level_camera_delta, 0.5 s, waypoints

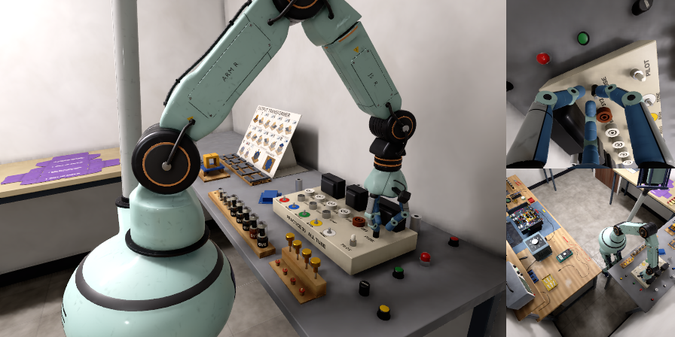R 300 400 669, 0 100 0, -88 0 48, 19, tips 0 -18 146, 15 9 146, -15 9 147. Base. Camera 493, -2 33 94, 100 5 0

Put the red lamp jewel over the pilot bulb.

R502500502500500500501t500500500i500500500m500500500 B500500500
